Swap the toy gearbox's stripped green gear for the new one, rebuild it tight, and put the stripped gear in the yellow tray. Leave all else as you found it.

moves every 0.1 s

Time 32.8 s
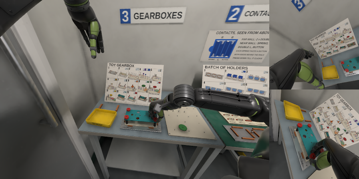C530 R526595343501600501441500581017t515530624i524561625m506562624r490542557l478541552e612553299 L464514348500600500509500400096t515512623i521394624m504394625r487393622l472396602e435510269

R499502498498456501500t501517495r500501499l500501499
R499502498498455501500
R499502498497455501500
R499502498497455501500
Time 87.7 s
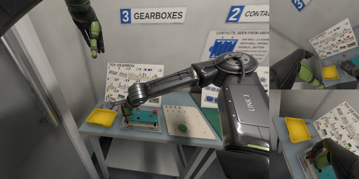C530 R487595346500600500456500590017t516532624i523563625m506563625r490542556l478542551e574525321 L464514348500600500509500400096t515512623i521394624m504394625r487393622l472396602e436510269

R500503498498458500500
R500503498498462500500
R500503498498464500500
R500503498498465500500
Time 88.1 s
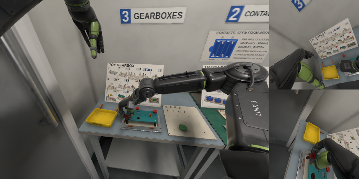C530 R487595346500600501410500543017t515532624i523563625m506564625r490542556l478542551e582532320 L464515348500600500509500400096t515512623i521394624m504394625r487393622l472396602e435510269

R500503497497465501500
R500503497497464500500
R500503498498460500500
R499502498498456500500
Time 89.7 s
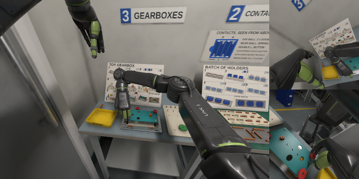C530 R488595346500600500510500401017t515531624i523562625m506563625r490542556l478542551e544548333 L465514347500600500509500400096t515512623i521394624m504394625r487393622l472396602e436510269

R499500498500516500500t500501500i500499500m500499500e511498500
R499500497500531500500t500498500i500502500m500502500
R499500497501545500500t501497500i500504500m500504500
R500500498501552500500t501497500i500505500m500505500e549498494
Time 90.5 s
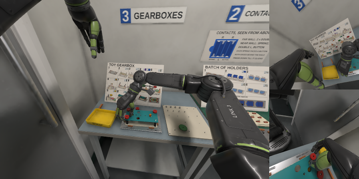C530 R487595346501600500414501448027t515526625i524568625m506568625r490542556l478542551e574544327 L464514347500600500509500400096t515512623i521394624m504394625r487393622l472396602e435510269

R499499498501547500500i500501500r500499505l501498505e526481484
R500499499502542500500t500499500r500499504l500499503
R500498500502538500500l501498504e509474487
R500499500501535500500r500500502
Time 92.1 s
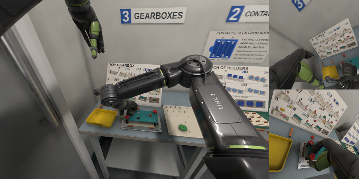C530 R487595346499600500561500579029t515525625i524569625m506569625r490540565l479539559e545527327 L464515348500600500509500400096t515512623i521394624m504394625r487393622l472396602e436510269

R500499499501553499500e458489491
R499499499501553499500e464494492
R499499498501553500500e470500494
R499500498501543500500
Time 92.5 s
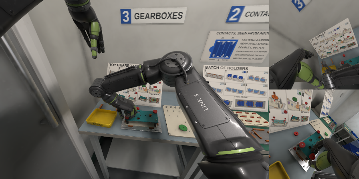C530 R487596346500600500599500510029t515525625i524569625m506569625r490540565l479539559e530524324 L464515348500600500510500400096t515512623i521394624m504394625r487393622l472396602e436510269

R500499499501521500500
R501499499500505500500
hold
hold
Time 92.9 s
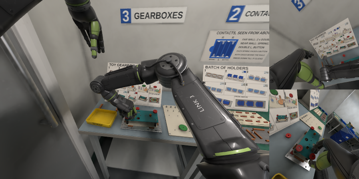C530 R487596346500600500600500491029t515525625i524569625m506569625r490540565l479539559e528525324 L465514348500600500509500400096t515512623i521394624m504394625r487393622l472396602e436510269

Rt500506500i500496500m500496501
R499499499500499500500
R499499499500498500500t500506500i500495500m501495500
R500499499500497500500t500500499i500495500m501495500
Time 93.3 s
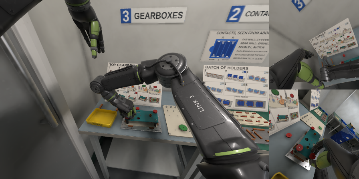C530 R487596346500600500600500492021t515529625i524565625m506565626r490540565l479539559e528525324 L465514348500600500509500400096t515512623i521394624m504394625r487393622l472396602e436510269

R501499499500495500500t500504499i500499500m500498499
R500499499500490500500t501512497i499497499m499496498r500500498l500501498
R500499499500479500500t502519494i499494497m499494496r500500497l501500497e504492497
R500499499499468500500t501518494m500493497l501500497
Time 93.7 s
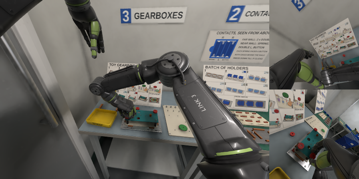C530 R487596346500600500600500505018t516530624i523563625m506563625r490540564l479539558e529523323 L465514348500600500509500400096t515512623i521394624m504394625r487393622l472396602e436510269

R501499498499457500500t500518494i499492497m500492497r500500497l501500498
R502499499499449500500i499492498r500500497l500500498e527487498
R502499499499446500500l500500498
R501500499499446500500r500500497l500500498
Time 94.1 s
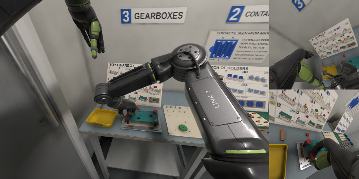C530 R487596346500600500575500567017t516531624i524563625m506562624r491540561l479539555e540518322 L465515348500600500509500400096t515512623i521394624m504394625r487393622l472396602e436510269

R501500499499446500500e546498499
R501501499499445501500r499501497l500501498
R501501498498445501500e555510498
R500502498498446500500e556522500
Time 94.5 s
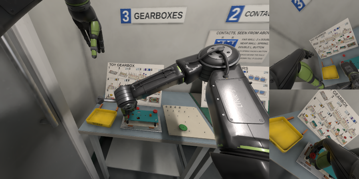C530 R487595346500600500492500600016t516531624i524563625m506563625r490541557l479540553e561520322 L465514348500600500509500400096t515512623i521394624m504394625r487393622l472396602e436510269

R500502498498449500500t499517495r500501499l500501499
R501502498498452501500
R500503498499456501500
R500503498499460500500r500502499l500501499
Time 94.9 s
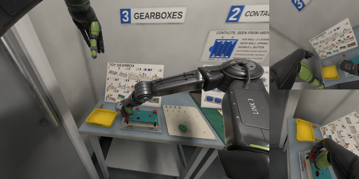C530 R487595346500600500433500575016t516532624i524563625m506563625r490541557l478541552e579530321 L464515348500600500509500400096t515512623i521394624m504394625r487393622l472396602e435510269

R500503498498463500500
R500503498497463500500
R500503497497463501500
R500503497498463501500
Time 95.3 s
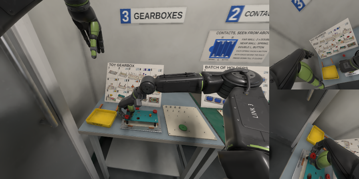C530 R487595347500600501404500528016t515531624i524562625m506563625r490543556l478542551e583537322 L464515348500600500509500400096t515512623i521394624m504394625r487393622l472396602e435510269

R499502498498460500500
R499502498498456500500
R499502498498452500500
R499501498498448500500e461512517
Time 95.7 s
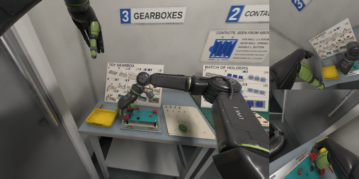C530 R487595347500600501409501459017t515531624i524562625m506563624r490543556l478542551e575545327 L464514348500600500509500400096t515512623i521394624m504394625r487393622l472396602e435510269

R499501499497445500500
R499500499498445500500e447507514
R499500499498445500500
R499500499498445499500e446502505
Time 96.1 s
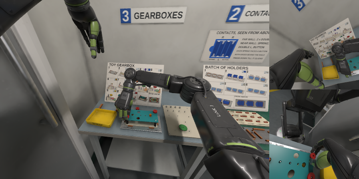C530 R488595347499600501458501409017t515531624i524562625m506563624r490543556l478542551e555548332 L464514348500600500510500400096t515512623i521394624m504394625r487393622l472396602e436510269

R498499499498454499500
R498499498499475499500
hold
hold
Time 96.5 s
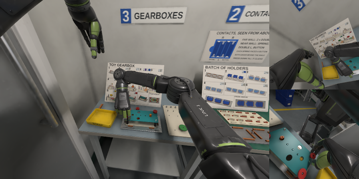C530 R487596346500600500510500401017t516531624i524562625m506563625r490543556l478542551e544548333 L464515348500600500509500400096t515512623i521394624m504394625r487393622l472396602e436510269

hold
R499500498500506500500t499511497i499496499m500496499
R499500498500515500500t500502500i500499500m500499500
R500500498501531500500t500498500i500502500m500502500e527498499
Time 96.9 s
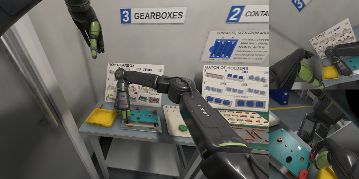C530 R487596346500600500504500400017t515531624i524563625m506563625r490543556l478542551e546549333 L464515347500600500509500400096t515512623i521394624m504394625r487393622l472396602e436510269

R499501497501546500500t500497500i500504500m500504500
R499500497501552500500t500495500i500506500m500506500r500499501l500499501
R500499498500553500500t501495499m500504500r500499502l500500503e550496490
R500498498501554500500r500498506l500499504
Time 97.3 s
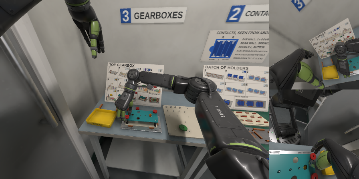C530 R487596346501600501441501419027t515526625i524568625m506568625r490542556l478542551e565547330 L465514347500600500509500400096t515512623i521394624m504394625r487393622l472396602e436510269

R499498498501554500500t500499499r500499504l501498506
R499498498501550501500t500501500r500497504e536488484
R499499499501546501500r500498503l500500502e526479484
R499498499501543500500r500499503l500500502
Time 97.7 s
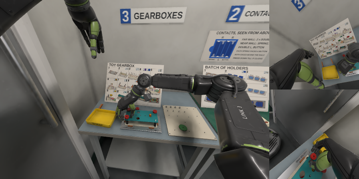C530 R487595346500600500402500483030t515524624i524569625m506569625r490540562l478540558e580541324 L464515347500600500509500400096t515512623i521394624m504394625r487393622l472396602e435510269

R500498499501539500500
R500499499501536500500r500500502l501499502e503477490
R500499499501536500500r500501501e498482494
R499498499502536500500r500501501e496497501
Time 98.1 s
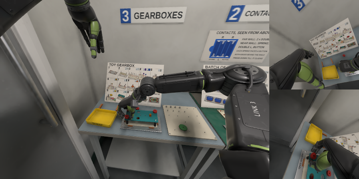C530 R487595346500600500408500539030t515524624i524569625m506569625r490539565l479539559e582532320 L464514348500600500509500400096t515512623i521394624m504394625r487393622l472396602e436510269

R499498500502536500500r500501501e493508507
R499498501501540499500e484508511
R499498500501546499500
R499498500502550500500
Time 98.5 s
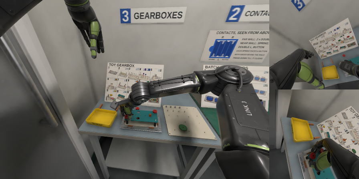C530 R487595346500600499452501588030t515524624i524569625m506569625r490540566l479539560e575533324 L464514348500600500509500400096t515512623i521394624m504394625r487393622l472396602e435510269

R499497499502552500500
R500497499502553499500e448485507
R500498499501553499500e446483502
R500498499501554499500
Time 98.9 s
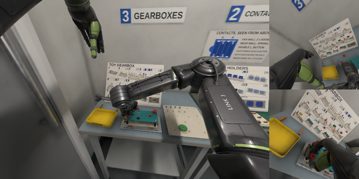C530 R487595346499600500527500596030t515524624i524569625m506569625r490540566l479539560e555527327 L464514348500600500509500400096t515512623i521394624m504394625r487393622l472396602e436510269

R500498499501554499500e453497500
R500498498501553499500e455492495
R500499498501553499500e458488490
R499499498501552499500e464494491
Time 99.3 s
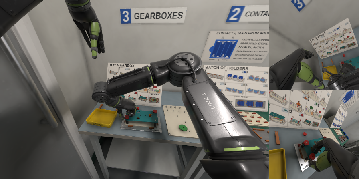C530 R487596346499600500589500546030t515524624i524569625m506569625r490540566l479539560e536524325 L465515348500600500509500400096t515512623i521394624m504394625r487393622l472396602e436510269

R499499499501552499500
R500499499500541500500e484510501
R500500499500519500500
hold
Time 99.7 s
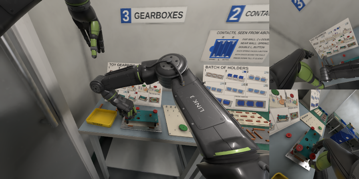C530 R487595346500600500600500491030t515524624i524569625m506569625r490540566l479539560e528526324 L465514348500600500509500400096t515512623i521394624m504394625r487393622l472396602e436510269

R500499498500500500500
hold
Rt500504500i500496500m500496500
hold
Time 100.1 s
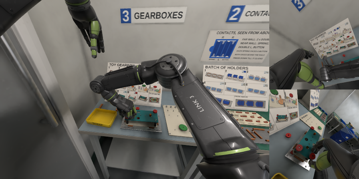C530 R487596346500600500600500491028t515525624i524568625m506568625r490540566l479539560e528526324 L465514348500600500509500400096t515512623i521394624m504394625r487393622l472396602e436510269

R500499499500499500500i500496500m500496500
R500499499500498500500t499503500i500496500m501496500
R500498499500495500500t500499500i500501500m500501500
R500498499500492500500t500504499i499499500m500499500r500500499l500500499
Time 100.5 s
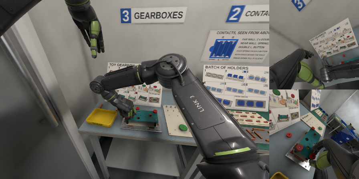C530 R487595346500600500600500495021t515528624i524564625m506564625r490540566l479539560e529526324 L465514348500600500509500400096t515512623i521394624m504394625r487393622l472396602e436510269

R500499499500485500500t501511497i499496499m500496498r500500497l500500497
R500499499500474500500t501512497l501500497
R500499499500462501500t500512497i499495499m500494498r500500497
R501499499499452501500r500500497l501501497e522487498
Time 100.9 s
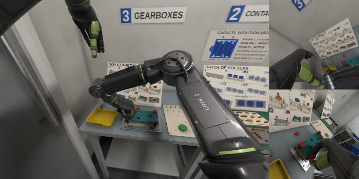C530 R487596346500600500595500533018t516530624i523563625m506563624r491540563l479539557e533523324 L465514348500600500509500400096t515512623i521394624m504394625r487393622l472396602e436510269

R501500499499448500500t500513496i499494498m500494498
R501500499499447500500t500515496i499493498m500493498r500500497l500500498
R501500499499446500500t500517495r499500497l500500498e542495499
R501501499499446500500m499493497l500500498
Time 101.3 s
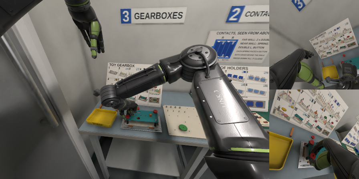C530 R487596346500600500542500591017t516530624i523562625m506562625r490540559l479540554e548519323 L464515348500600500509500400096t515512623i521394624m504394625r487393622l472396602e436510269

R501502498498446500500r500501498l500501498
R501502498498446500500e555514497
R501502498498447500500
R501503498498451501500i499492498r499501499l500501499e545519494
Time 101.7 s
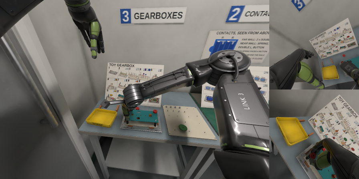C530 R487595346501600500472500596017t516531624i523563625m505563624r490541557l479541552e570524322 L464515348500600500509500400096t515512623i521394624m504394625r487393622l472396602e436510269

R500503498498455501500
R500503498498459500500
R500503498498463500500t500515495r500501499
R500503498498465500500
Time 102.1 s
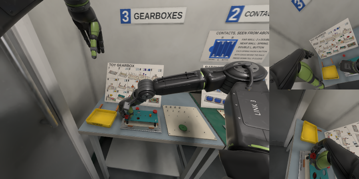C530 R487595346500600501419500559017t515531624i523562625m505563624r490542557l478542551e581531320 L464515348500600500509500400096t515512623i521394624m504394625r487393622l472396602e435510269

R500503498498465500500
R500503498497465500500
R500503498497464500500
R500503498497460500500
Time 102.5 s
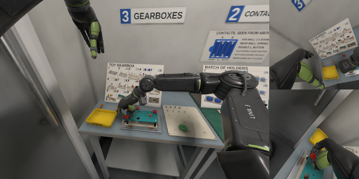C530 R487595347500600502400500503017t514530624i523561625m505563624r490542556l478542551e582539323 L464515348500600500509500400096t515512623i521394624m504394625r487393622l472396602e435510269

R500502499497456500500
R500501499497453500500e469515516
R499500499498449500500
R499499499498446500500e453509515
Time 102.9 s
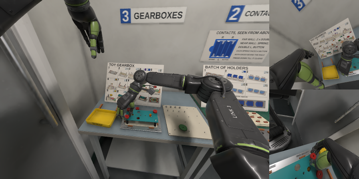C530 R487595347500600501416501446017t514530624i523562625m505563624r490542556l478542551e570546329 L464514348500600500510500400096t515512623i521394624m504394625r487393622l472396602e435510269

R499499499498445500500t502517495i499494498m501494498r500501500
R498498499498445499500e445502508
R498497499498445499500
R498497499498458499500
